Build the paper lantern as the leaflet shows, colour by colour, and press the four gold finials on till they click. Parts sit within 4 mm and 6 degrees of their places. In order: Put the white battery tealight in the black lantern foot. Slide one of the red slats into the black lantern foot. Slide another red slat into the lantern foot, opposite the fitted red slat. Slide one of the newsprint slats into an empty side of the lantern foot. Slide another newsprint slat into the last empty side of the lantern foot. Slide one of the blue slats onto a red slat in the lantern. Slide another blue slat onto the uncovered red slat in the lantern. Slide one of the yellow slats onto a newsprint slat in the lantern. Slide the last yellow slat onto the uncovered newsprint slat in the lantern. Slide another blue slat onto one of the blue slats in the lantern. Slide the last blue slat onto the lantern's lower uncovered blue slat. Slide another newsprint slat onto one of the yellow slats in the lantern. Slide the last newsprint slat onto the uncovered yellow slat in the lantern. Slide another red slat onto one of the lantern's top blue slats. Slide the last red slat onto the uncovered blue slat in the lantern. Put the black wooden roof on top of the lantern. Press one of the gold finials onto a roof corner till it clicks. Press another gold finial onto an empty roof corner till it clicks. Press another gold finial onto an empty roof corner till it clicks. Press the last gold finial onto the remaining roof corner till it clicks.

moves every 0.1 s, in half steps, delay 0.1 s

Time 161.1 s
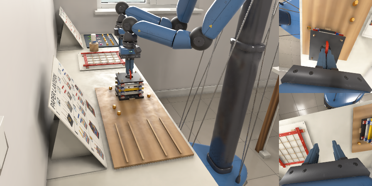C528 R478613600500600500525500403045e555574594 L490621533499600500403499474007e564567503

hold
hold
hold
L500496500500498500500
L500482500500496500500
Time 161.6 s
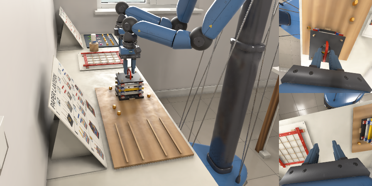C528 R477613600500600500525500403045e555574594 L490621533499600500403499475027e564567503

L499468497500490500500
L498460488500480500500
L497462475500472500500
L492476456500466500500
L489492442500464500500
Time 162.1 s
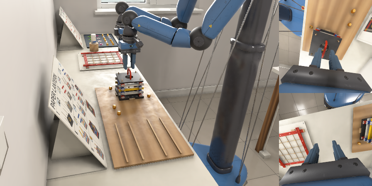C528 R477613600500600500525500403045e555574594 L489613530499600500408499461027e564567502

L487500435500462500500
L487500435500462500500
L489500437501462498500
L490500440501462498500
L490500440500462500500
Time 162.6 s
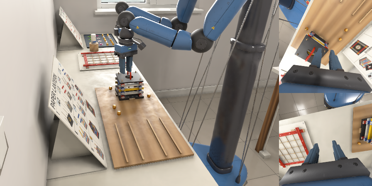C528 R477613600500600500525500403045e555574594 L486612513499600501428500431027e563567496

L490500440500464500500
L490500440500464500500
L487500441498462499500
L490500444498462499500
L492502451500462500500
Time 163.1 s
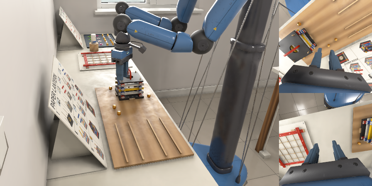C528 R478613600500600500525500403045e555574594 L483612496500600501457500410027e562567490

L491510462500462500500
L494520472500464500500
L497540475500466500500
L496560477500470500500
L497578481499484502500
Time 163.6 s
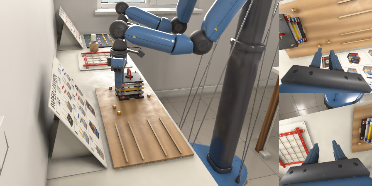C528 R477613600500600500525500403045e555574594 L481617486500600501491501400027e560566487

L496588488499496502500
L499582493
L499564497
L500544500
L502526501
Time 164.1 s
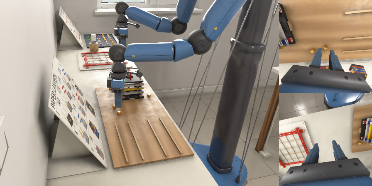C528 R477613600500600500525500403045e555574594 L480639483500600501499501400027e559566486

L502512501
hold
hold
hold
hold
L500514500498498499500
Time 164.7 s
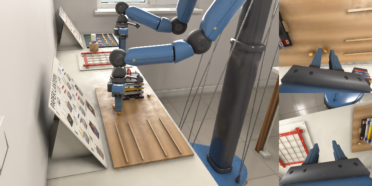C528 R477613600500600500525500403045e555574594 L480642483499600501498501400027e558565486

L501528498
L501528498
L503522499
L502512501
L500502500
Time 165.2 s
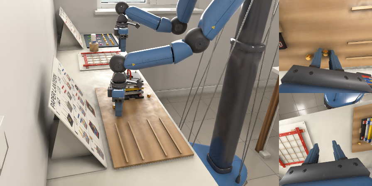C528 R477613600500600500525500403045e555574594 L481649483500600500499500400027e556564486

hold
hold
L500500500500500500483
hold
hold
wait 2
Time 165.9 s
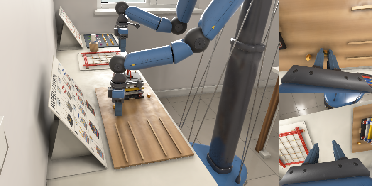C528 R477613600500600500525500403045e555574594 L480649483500600500499500400016e556564486

hold
L501498503
L506490511
L513480520
L522466537
L530452553
L537444564
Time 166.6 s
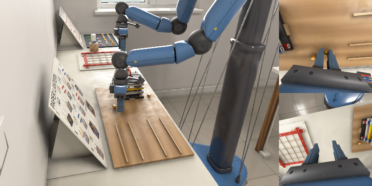C528 R477613600500600500525500403045e555574594 L482646486500600500499500400016e561567488

L539440569
L539438569
L539438569
L538440571
L537444569
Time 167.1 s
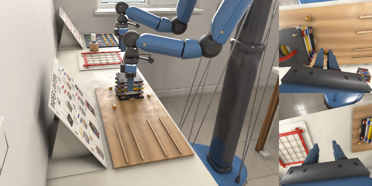C528 R478613600500600500525500403045e555574594 L493628506499600499499499400016e573571493

L535452564
L532462556
L525480545
L519496533
L510508519
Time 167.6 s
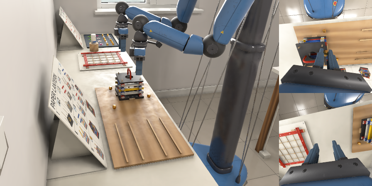C528 R478613600500600500525500403045e555574594 L502616522499600499499499400016e577572496

L503514508
L501510503
hold
hold
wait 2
L501504498
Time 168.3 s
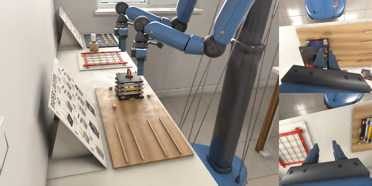C528 R478613600500600500525500403045e555574594 L504618525500600500499500400016e577573497

L503510499
L503514499
L500514500
L500512500
L500512500
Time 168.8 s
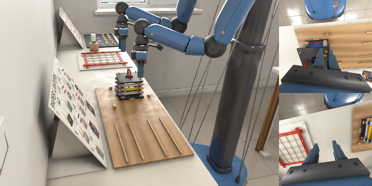C528 R478613600500600500525500403045e555574594 L504621525500600500499500400016e578573497

L500514500
L500516500
L500516500
L500516500
hold
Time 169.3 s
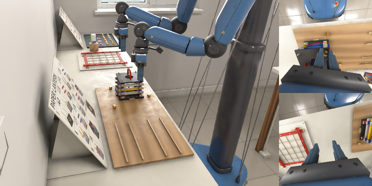C528 R478613600499600500525500403045e555574594 L504625525500600500499500400016e578573497

hold
L500508500501500498500
L500502500
L500500500
hold
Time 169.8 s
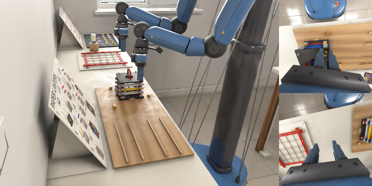C528 R478613600500600500525500403045e555574594 L504625525500600500499500400016e578573497

hold
L502500501500500500511
hold
hold
hold
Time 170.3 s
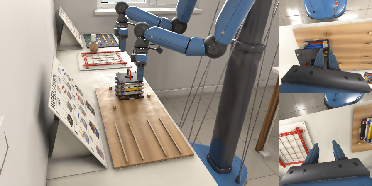C528 R477613600500600500525500403045e555574594 L504625525500600500499500400016e578573497

hold
hold
L500496500
L498484499
L497470497
L491460490
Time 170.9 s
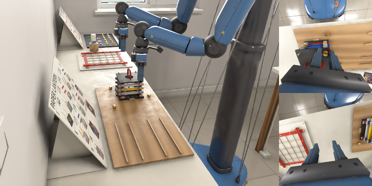C528 R477613600500600500525500403045e555574594 L504623525500600500499500400027e578573497

L481460482
L468478468
L455504456
L443526443
L435538437
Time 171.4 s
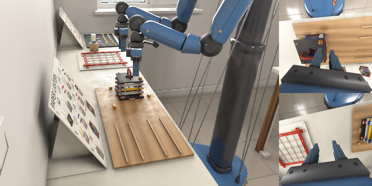C528 R478613600500600500525500403045e555574594 L497617518500600500499500400027e572571496

L435548435
L438552439
L444556445
L452558453
L468554468
